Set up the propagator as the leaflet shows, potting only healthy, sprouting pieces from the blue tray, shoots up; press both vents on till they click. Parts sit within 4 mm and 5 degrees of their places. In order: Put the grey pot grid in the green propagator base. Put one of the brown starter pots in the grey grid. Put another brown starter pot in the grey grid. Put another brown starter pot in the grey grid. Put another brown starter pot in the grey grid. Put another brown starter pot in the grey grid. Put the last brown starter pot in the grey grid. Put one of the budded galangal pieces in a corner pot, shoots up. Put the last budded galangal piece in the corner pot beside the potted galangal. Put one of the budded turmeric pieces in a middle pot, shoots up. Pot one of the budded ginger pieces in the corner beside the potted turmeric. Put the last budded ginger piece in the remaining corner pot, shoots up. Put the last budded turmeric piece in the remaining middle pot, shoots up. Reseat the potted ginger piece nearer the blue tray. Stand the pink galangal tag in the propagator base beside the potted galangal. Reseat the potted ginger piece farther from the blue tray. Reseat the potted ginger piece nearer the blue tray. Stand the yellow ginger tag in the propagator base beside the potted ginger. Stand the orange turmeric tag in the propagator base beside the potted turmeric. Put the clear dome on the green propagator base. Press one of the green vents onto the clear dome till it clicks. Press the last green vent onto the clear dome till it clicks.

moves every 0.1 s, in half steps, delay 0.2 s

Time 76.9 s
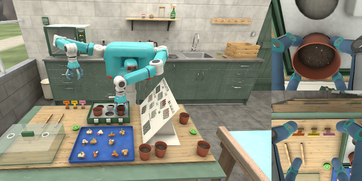C526 R385614523500600500574500433080t500454623i546500623m500546623r453500623e342559581 L474656477500600501425500566058t500536623i536500623m500464623r464500623e535589513

L501498503t500494499i491500498m500509498r509500498
L501500503t500499500i499500500m500501500r501500500
Lt500502500i501500500m500499500r499500500
L500496500t500503500i503500500m500497500r497500500
Lt500504500i504500500m500496500r496500500
L499490502t500508500i508500500m500492500r492500500
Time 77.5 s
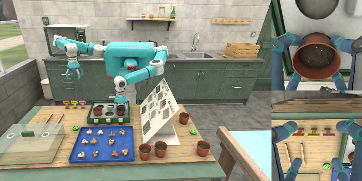C526 R385614523500600500574500433080t500454623i546500623m500546623r453500623e342559581 L475656477500600501425500566063t500538623i538500623m500462623r462500623e535589513

L503462504t500509500i509500500m500492500r491500500
L511432501
L530412498498498504500t500503500
L557404497i501500500m500498500
